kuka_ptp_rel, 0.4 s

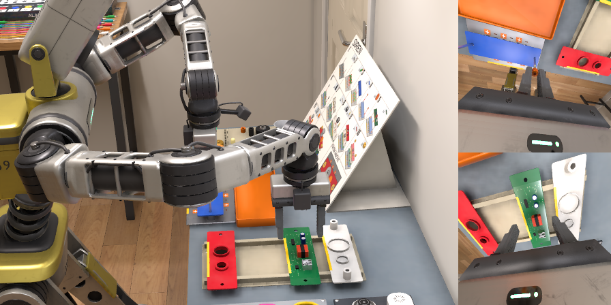R joints 102 34 -108 83 -79 81 -40, 514 -180 66, 0 0 -100, 100 -6 0, 68. L joints 115 13 -104 108 -69 76 -94, 343 -10 117, 0 0 -100, -6 -100 0, 13. Torso joints 371. Base. Camera 306 -1413 912, 5 88 -47, 100 -8 -5

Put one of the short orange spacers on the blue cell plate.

L: PTP_REL {A1 -2.64, A2 -0.70, A3 -2.26, A4 0.51, A5 -3.39, A6 -2.49, A7 1.16}
L: GRIP(7.8)
